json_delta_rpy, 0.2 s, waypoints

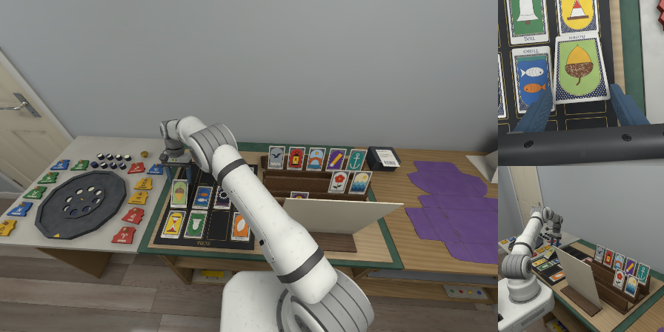R 549 446 108, -35 1 -94, 6 100 -1, 70. Base. Head 0 48. Camera 3 150 803, 67 0 -74, 0 -100 0

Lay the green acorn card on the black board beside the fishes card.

{"arm": {"position": {"x": 5.1, "y": 1.0, "z": -8.3}, "rotation": {"roll": 0.0, "pitch": -0.2, "yaw": 0.0}}, "head": {"pan": 0.1, "tilt": -0.1}}
